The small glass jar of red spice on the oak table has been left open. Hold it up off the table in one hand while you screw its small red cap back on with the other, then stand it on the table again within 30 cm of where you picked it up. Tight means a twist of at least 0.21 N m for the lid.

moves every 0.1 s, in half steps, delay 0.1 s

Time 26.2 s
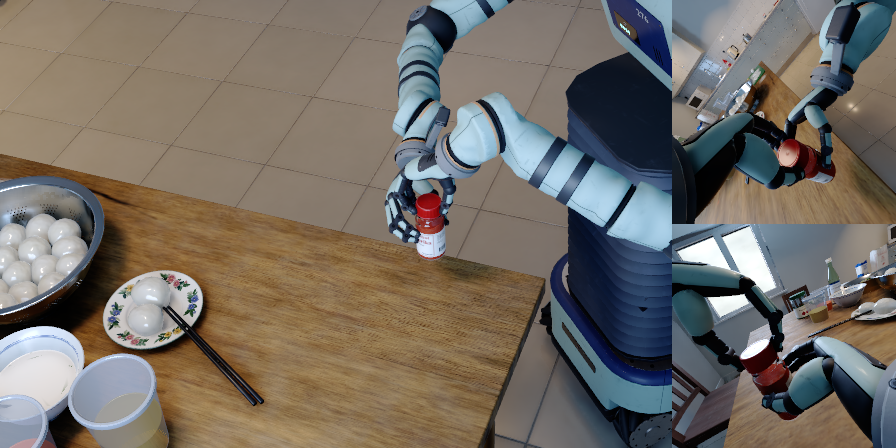C544 R501768516545534418412500452036t512513605i518561605m503562605e511762636 L502756515498600499584501446030t513483604i518439605m503443605e584739476

L502496504500584500500
L502496505498572501500t500473491i499520494m501509497
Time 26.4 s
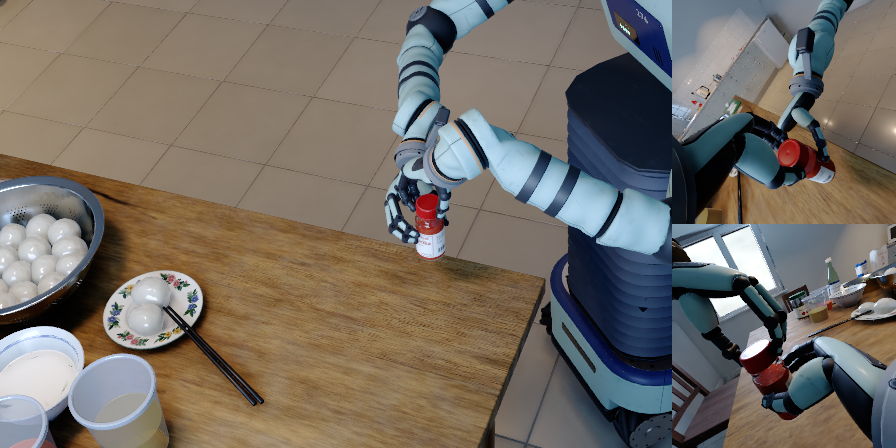C544 R501768516545534417412500452036t512513605i518560605m503562605e511762636 L502756515498600500562502422030t515483604i518439605m503443605e580739478

L502498504497564499500t498472490i499521494
L502498504497554499500t497470489i500522493
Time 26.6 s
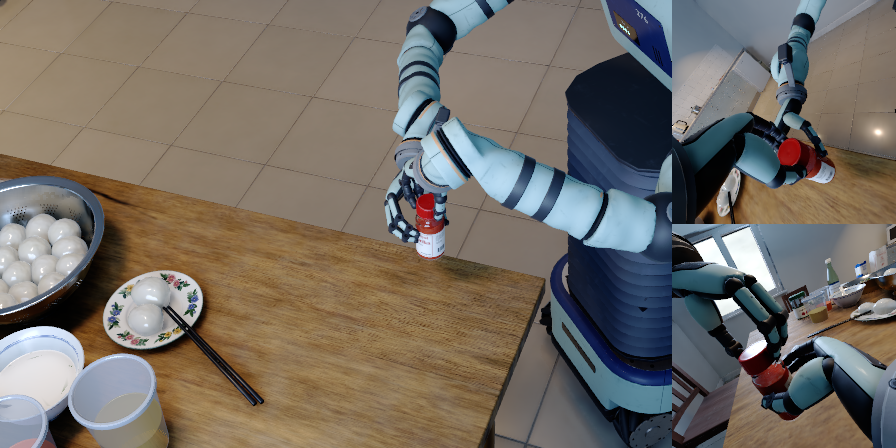C544 R501768516545534417412500452036t512512605i518560605m503561605e512763636 L502756515497600500541501409029t517483604i517438605m503443605e576739480

L502498504497544499500t495470490
Ri499483495m501492498 L503498503497528499500t494471490
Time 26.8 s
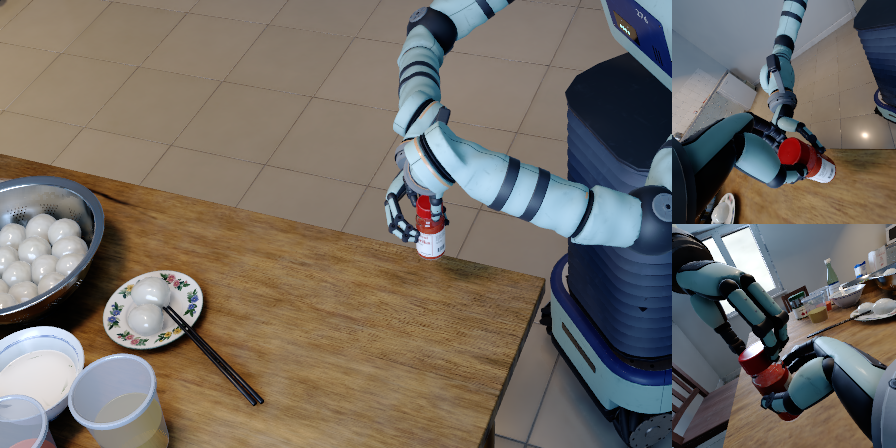C544 R501768516544534417412500453035t513512605i518560605m503561604e512763636 L501756515497600500525501403029t518483604i517438605m503444605e573738483

hold
Lt492471490
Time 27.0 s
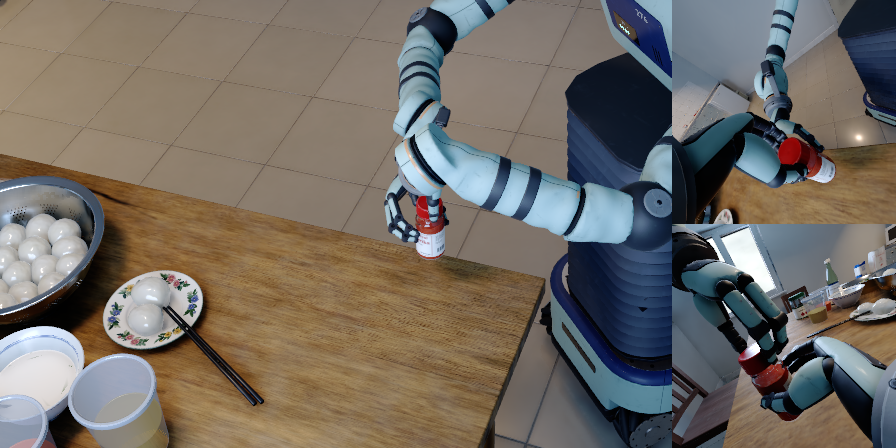C544 R501768516544534417412499453035t513512605i517560605m503561604e512763636 L501756515497600500521501402029t518483604i518438605m503443605e572737483

hold
L502496504500500500500
